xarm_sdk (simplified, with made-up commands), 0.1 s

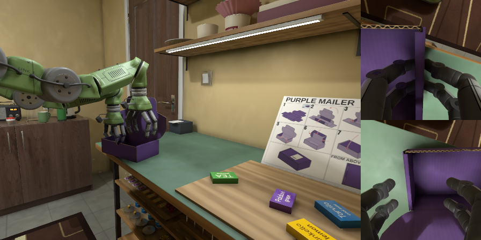R 565 -65 953, 6 2 -100, -29 96 0, 76, tips 19 -46 147, 18 46 147, -18 45 147, -18 -46 147. L 520 116 873, 0 0 -100, -28 96 0, 3, tips 19 8 143, 18 -10 144, -18 -10 144, -18 9 143. Base. Camera 160 -803 1136, 63 76 -16, 77 -64 1
right.set_servo_cartesian([565.0, -65.1, 952.6, 179.9, 3.4, -163.1])
right.set_gripper_position(514)
right.move_thumb(18.6, -45.9, 146.6)
right.move_index(18.4, 46.3, 146.5)
right.move_middle(-18.4, 45.4, 146.7)
right.move_ring(-18.4, -46.0, 147.0)
left.set_servo_cartesian([519.9, 115.6, 872.6, -179.8, 0.0, -163.6])
left.set_gripper_position(19)
left.move_thumb(18.7, 8.3, 143.3)
left.move_index(18.4, -10.4, 144.0)
left.move_middle(-18.4, -10.1, 143.8)
left.move_ring(-18.4, 8.7, 143.4)
base.move(0.0, 0.0, 0.0)

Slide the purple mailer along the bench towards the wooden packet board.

right.set_servo_cartesian([572.3, -118.0, 959.3, 180.0, 6.7, -163.1])
right.set_gripper_position(518)
right.move_thumb(18.6, -46.5, 146.5)
right.move_index(18.4, 46.3, 146.4)
right.move_middle(-18.4, 45.8, 146.7)
right.move_ring(-18.4, -46.3, 147.0)
left.set_servo_cartesian([530.5, 94.8, 881.3, -179.8, 0.0, -165.6])
left.set_gripper_position(0)
left.move_thumb(18.6, -14.6, 129.2)
left.move_index(18.4, 23.1, 123.3)
left.move_middle(-18.4, 23.3, 122.0)
left.move_ring(-18.4, -24.4, 121.4)
base.move(0.1, 0.0, 0.0)
